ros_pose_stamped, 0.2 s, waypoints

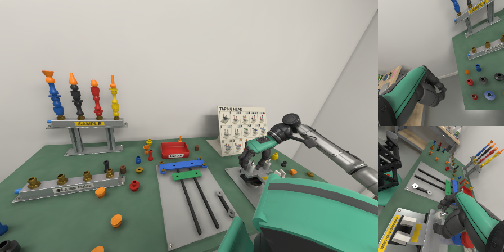R 176 -573 113, -2 1 -100, 71 70 0, 40, tips 15 20 124, 23 75 125, 7 74 125, -10 42 59, -21 40 54. L 525 223 214, -1 1 -100, -99 17 1, 0, tips 12 -38 123, 19 -48 125, 6 -44 68, -10 -41 60, -22 -40 55. Base. Head -50 17. Camera 141 -72 432, 56 -73 -40, -75 -64 13
right_pose: {position: {x: 0.1759, y: -0.5734, z: 0.1125}, orientation: {x: -0.386, y: -0.922, z: -0.001, w: 0.009}}
right_gripper: {position: 0.0398}
right_thumb: {thumb_x: 0.0146, thumb_y: 0.0197, thumb_z: 0.1242}
right_index: {index_x: 0.0234, index_y: 0.0746, index_z: 0.1254}
right_middle: {middle_x: 0.0067, middle_y: 0.0743, middle_z: 0.1249}
right_ring: {ring_x: -0.0096, ring_y: 0.0416, ring_z: 0.0593}
right_little: {little_x: -0.0214, little_y: 0.0399, little_z: 0.0536}
left_pose: {position: {x: 0.5252, y: 0.2230, z: 0.2143}, orientation: {x: 0.646, y: -0.763, z: -0.005, w: 0.000}}
left_gripper: {position: 0.0000}
left_thumb: {thumb_x: 0.0119, thumb_y: -0.0382, thumb_z: 0.1229}
left_index: {index_x: 0.0193, index_y: -0.0475, index_z: 0.1245}
left_middle: {middle_x: 0.0062, middle_y: -0.0439, middle_z: 0.0682}
left_ring: {ring_x: -0.0096, ring_y: -0.0411, ring_z: 0.0603}
left_little: {little_x: -0.0215, little_y: -0.0402, little_z: 0.0551}
base: {forward: 0.0000, left: 0.0000, turn_left: 0.000}
head: {pan: -0.871, tilt: 0.298}

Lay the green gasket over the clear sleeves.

right_gripper: {position: 0.0422}
right_thumb: {thumb_x: 0.0148, thumb_y: 0.0189, thumb_z: 0.1242}
right_index: {index_x: 0.0233, index_y: 0.0752, index_z: 0.1254}
right_middle: {middle_x: 0.0067, middle_y: 0.0750, middle_z: 0.1249}
right_ring: {ring_x: -0.0096, ring_y: 0.0401, ring_z: 0.0648}
right_little: {little_x: -0.0213, little_y: 0.0399, little_z: 0.0553}
left_pose: {position: {x: 0.5254, y: 0.2232, z: 0.2141}, orientation: {x: 0.646, y: -0.763, z: -0.005, w: 0.000}}
left_gripper: {position: 0.0001}
left_thumb: {thumb_x: 0.0131, thumb_y: -0.0406, thumb_z: 0.1220}
left_index: {index_x: 0.0193, index_y: -0.0504, index_z: 0.1245}
left_middle: {middle_x: 0.0062, middle_y: -0.0439, middle_z: 0.0674}
left_ring: {ring_x: -0.0097, ring_y: -0.0411, ring_z: 0.0600}
left_little: {little_x: -0.0212, little_y: -0.0402, little_z: 0.0552}
base: {forward: 0.0000, left: 0.0001, turn_left: 0.000}
head: {pan: -0.869, tilt: 0.299}
